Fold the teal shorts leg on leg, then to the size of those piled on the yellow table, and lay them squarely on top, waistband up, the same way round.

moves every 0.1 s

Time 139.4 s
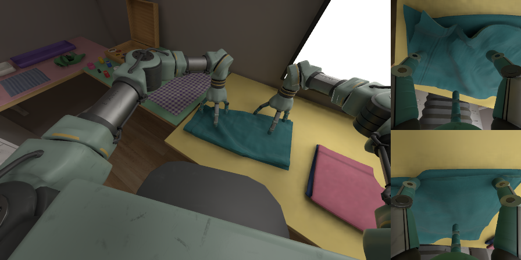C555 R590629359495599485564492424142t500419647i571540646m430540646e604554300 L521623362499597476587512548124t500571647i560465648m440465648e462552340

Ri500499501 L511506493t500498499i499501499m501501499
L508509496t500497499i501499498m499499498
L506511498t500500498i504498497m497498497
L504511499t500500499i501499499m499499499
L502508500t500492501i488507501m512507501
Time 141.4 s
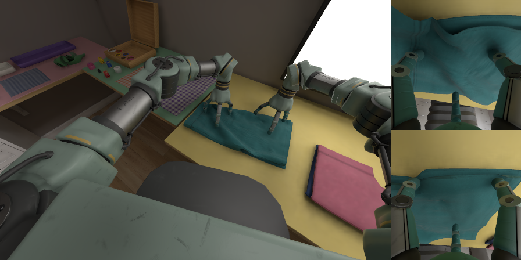C555 R590629359495599485565492424142t500419647i570540647m430540646e604554300 L525628367496597476592513536131t500575646i565463646m438464647e473556337

L497499507500507500500t500504500i507497499m496498500
L497499507500506499500t500505499i506498499m497498500
L496499507500506499500t500505499i506498499m497498500
L496499506500506499500t500505499i506498499m497498500
Rt500499500 L496499505500506500500t500502500
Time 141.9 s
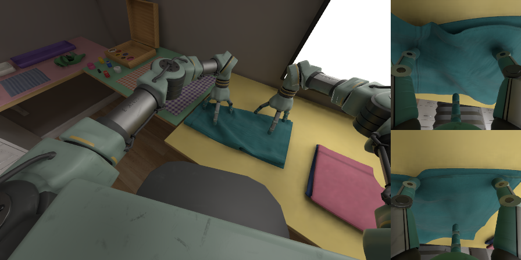C555 R590629359495599485565492424142t500419647i570540647m430540646e604554300 L524628370495597476595512529142t500581645i571459646m432461646e477556336

L496499504t500499501i504499499
L496499502500503500500
L497499501t500498501i501501499
Rt500501500 Li500501500
Li499501500
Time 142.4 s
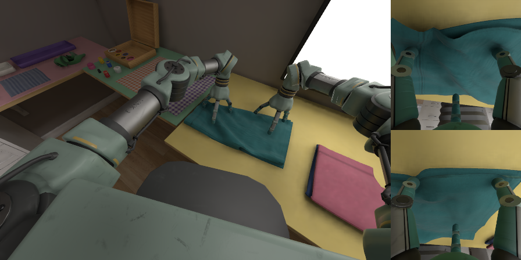C555 R590629359495599485565492424142t500418647i570540647m430540646e604554300 L524628372493597477596512525142t500581646i573458646m431460646e480557334

Li499501500
Ri501500500
Li499502500
Li499502501
Li498502501
hold
Li498502501
L498498497t500499501i498502502
R499498498t500501500i499499499 L498497497t500498501i497503502
R499496498 L498495497
R499494498t500502501i499499501m502499501 L497493497i497502501m502501501
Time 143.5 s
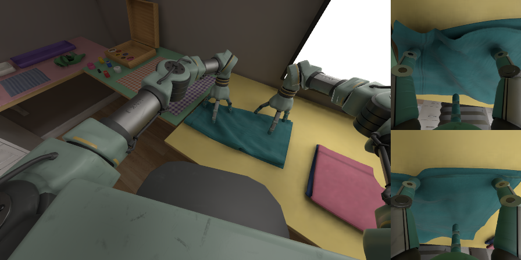C555 R590629359495599485565492424142t500419646i570540646m430540646e604554299 L524627372493597477596512524142t500579647i570460647m431460646e480556334

R499492499t500506502i494496503m507496503 L497490497t500495502i493504503m508505503
R498490499t500510503i488494505m512493504 L497487496t500490502i486507504m515509504
R498488499t500513503i483491505m517490504 L498484496t500484503i479512504m522513504
R498486499t500516503i478488504m522487503 L498482495t500505498i506497497m495497498
R498485499t500516501i478487501m522487501 L498481495t500505498i506496498m495497498
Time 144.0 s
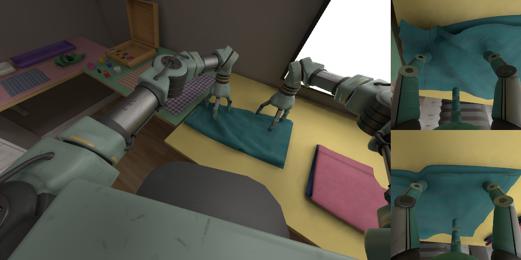C555 R589626359494599485565492424110t500434650i554531652m448530651e605552299 L524623372493597477596512524112t500568650i554469651m447470651e478553335

R497485500t500515500i480488499m519489499 L498481495t500500499i501499499m500500499
R496485500t500486496i519511494m480512495 L498482494t500501499i505497498m494496498
R496486501501499500500t500483496i523513495m476514495 L499484493500501500500t500495500i497502500m502501500
R496488501501496500500 L499488493501502499500t500502498i504498497m495497497
R496490501502493500500t500497498i507504497m493504497 L499490492502503499500t500499499i501500498m499500498
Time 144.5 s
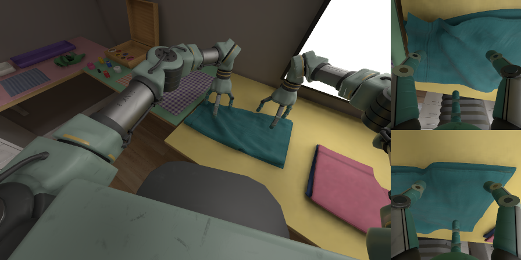C555 R589621359494599485565492424121t500429648i558534648m442534648e605549299 L524618371493597477596512524125t500571648i561465649m440465649e476549336

R495492501502489500500 L499493490503503498500t500500499i504498498m496498498
R494493502502487501500t500503500i498499500m502499500 L500494488504504498500t500493500i495503501m505503501
R493493503502486501500 L501495486505504498500t500498500i497501500m502501500
R493494504502486501500t500502500i499500500m501500500 L502495485505504498500t500494501i491505502m509505502
R492494505502486501500t500508501i492496502m508495502 L504495482505504498500t500502500i502499499m499499499
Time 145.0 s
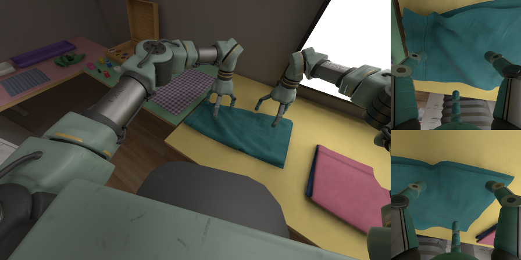C555 R587619361495599487577495436123t500431647i560535647m440535647e604547300 L525615367494598482598509520119t500567647i559466648m442467647e470546338

R492494505502485500500t500504500i497498500m504498500 L504495480504504498500t500498499i498501499m502501499
R491494506503485501500t500501500i499499500m501499500 L505495477504504498500t500499499
R490494507503485501500t500506501i490494501m510494501 L505495476504504498500t500496499m503502499e491500502
R489495507503486501500t500501499i498499499m501499499 L506495474504504498500t500497501i496502501m504502501e493503502
R489495508502486501500t500502499m502499499 L507496472504504498500t500490501i487507501m513507501e493501501
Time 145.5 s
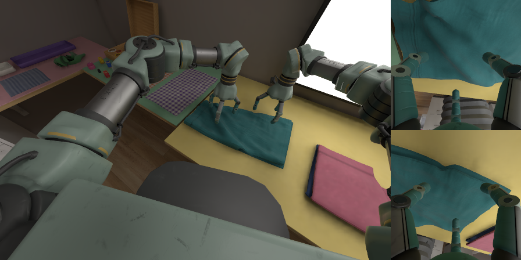C555 R584617364497599489588498452105t500438647i551530648m449530648e601546301 L527614359496599488599506515112t500564646i556468647m445468647e465544339

R488495509502486500500t500500499i499499499m502499499 L508497471504504498500t500497500i497502500m502501500e497503501
R487495510502485500500t500509501i489493500m512493500 L509497469505504498500t500496500i493504500m508505500e497499500
R487496511503485500500t500503500i498499500m501499500 L510497467504504498500t500505499i502499499m497498499
R486496511503485501500t500507500i493496500m508496500 L510497465504504498500t500499499i500500499m499500499
R486496511503485501500t500500499i503502500m496502500 L510497464504505498500t500499500i498501500m501501500
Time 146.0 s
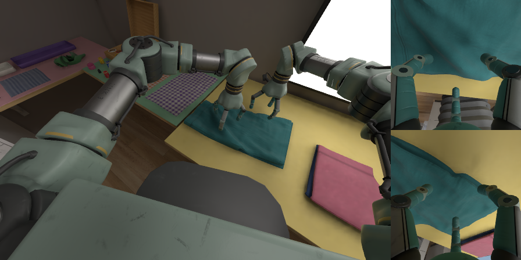C555 R580616368498600492595500470095t500443647i548527647m453527647e597546304 L531614348498600494599503510100t500561646i550471647m451472647e463544339

R486496511502486501500t500502500i501500500m499501500 L511497463504505498500i500500499m501500500
R485497512502486501500 L511498462504504498500t500495500i496503500m505503500
R486498512502487501500t500500501i500500499m500500499 L511498463504504498500t500498500i500501500m501500500
R486498511502488501500t500504500i494497499m507496499 L510498465504503498500t500497500i496502500m504502500
R487498510502489500500t500500499i500500499m500499500 L509498468504503498500t500492500i489506499m510506499
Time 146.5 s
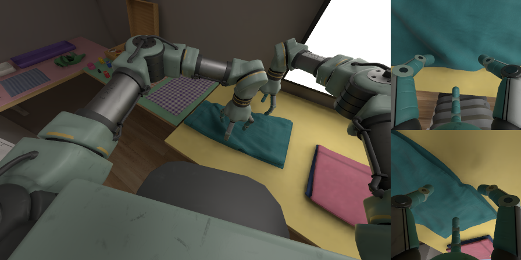C555 R575616373497600494599502487093t500445647i547527647m454527646e590546308 L536613335500600500600500504093t500556647i547473647m454473647e466544339

R488498508502490500500t500508499i491495500m508495500 L508498471503503498500t500497500i499500500m500501500
R490498507502492500500t500501500i500501500m499501500 L507498475m498499500
R491498506501493500500m499501500 L506498479502502499500
R493498504501495500500i503502500 L505499483i502499500
R494498503501496500500 L503499487
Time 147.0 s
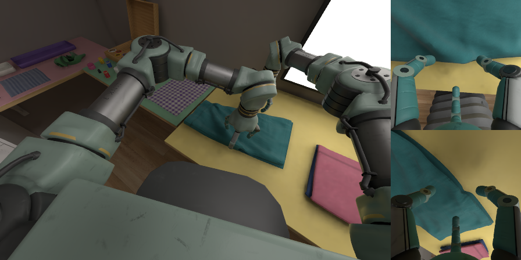C555 R571615377498600495600502498088t500448647i544526646m455526647e585547310 L539613326502600503600498501089t500553647i546474647m455474647e470543338

L501499491
hold
hold
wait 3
L500499500
R499499497
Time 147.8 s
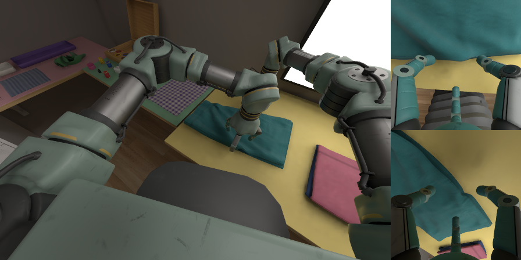C555 R570615378498600496600502500089t500448647i545526646m455526647e584547310 L540613323502600504600498501089t500553647i546474647m455474647e471543338

hold
hold
R499498497
hold
hold
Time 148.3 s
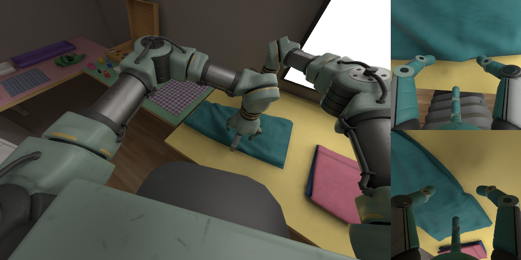C555 R570615377498600496600502500089t500448647i545526646m455526647e584547310 L540613324502600504600498501089t500553647i546474647m455474647e471543337

hold
R499500498 L499500500
R500501498 L499501500
R500504498 L500504500
R500506498 L500507499
R500510498 L501512499
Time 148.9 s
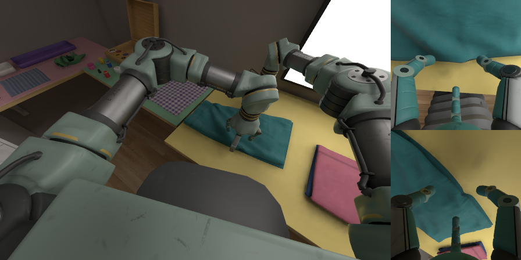C555 R571617377498600496600502500089t500448647i545526646m455526647e584547310 L540615324502600504600498501089t500553647i546474647m455474647e471544338

R501513498 L501515498
R501516498 L501519499
R502518498 L501521498
R502519498 L501523499
R502520498 L502524498
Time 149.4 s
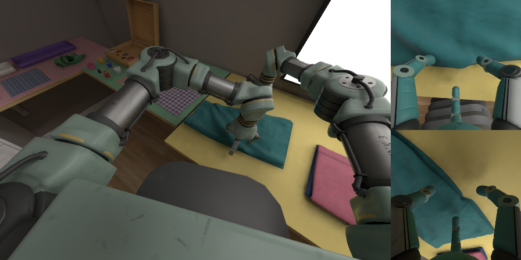C555 R571624378498600496600502500089t500448647i545526646m455526647e583552311 L541623324502600504600498501089t500553647i546474647m455474647e473549337

R501520497 L502522499
R501518497 L501521498
R501514498 L501517499
R501511498 L500514499
R500507498 L500509499
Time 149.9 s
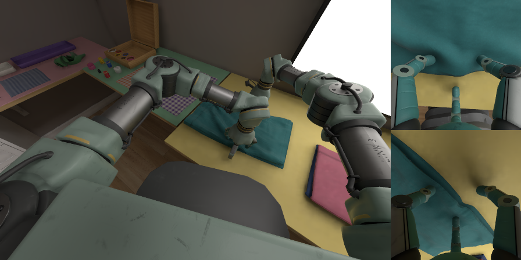C555 R572630378498600496600502500089t500448647i545526646m455526647e582556311 L541630324502600504600498501089t500553647i546474647m455474647e474555337

R499505498 L500506499
hold
hold
hold
hold
R499502497t500503500i496497500m504498500 L499502500t500497500i496503500m504502500
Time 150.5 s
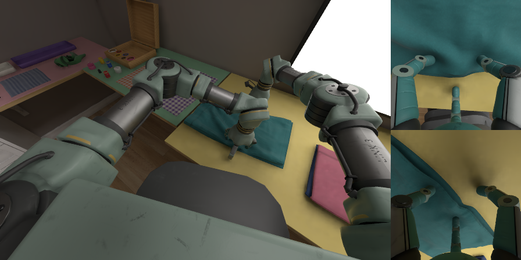C554 R574632377498600496600502500089t500448647i545527646m454526647e583558310 L543632323502600504600498501089t500553647i546473646m455474647e476556337

R499502496501500500500t500510499i488492499m512493499 L500503501499501500500t500489499i487508499m513508499
Rt500520497i476486495m524486495 Lt500480497i475515495m525515495
R499501496t500529493i466480489m535479489 Lt500470493i463521488m536521488
R499501496t500525494i474485491m529484491 L500502499t500475494i471517490m526515490
Rt500514497i487492496m515492495 Lt500485496i485509495m513507495
